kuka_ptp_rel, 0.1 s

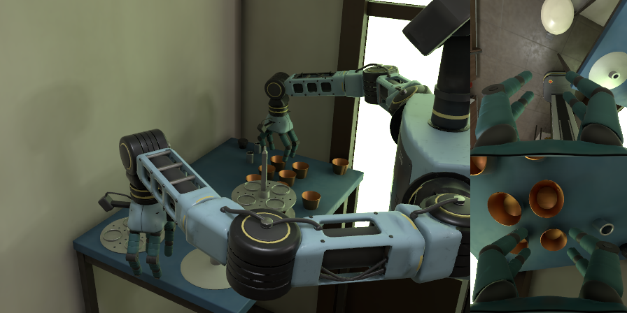R joints 51 81 -61 68 85 -81 17, 410 -613 70, -3 -4 -100, 86 -51 0, 61, tips 19 -39 131, 19 38 131, -19 39 131, -19 -39 131. L joints 93 30 -86 76 -89 96 -44, 552 148 202, 0 0 -100, 0 -100 0, 49, tips 19 33 131, 19 -32 131, -19 -32 131, -19 32 131. Torso joints 690. Base. Camera 247 927 825, 17 -88 -45, -98 -19 0

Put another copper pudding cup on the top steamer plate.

R: PTP_REL {A1 0.04, A2 -0.18, A3 -0.06, A4 -0.14, A5 -0.47, A6 0.00, A7 0.22}
R: GRIP(60.8)
L: PTP_REL {A1 0.01, A2 0.03, A3 0.00, A4 0.06, A5 0.00, A6 0.00, A7 0.03}
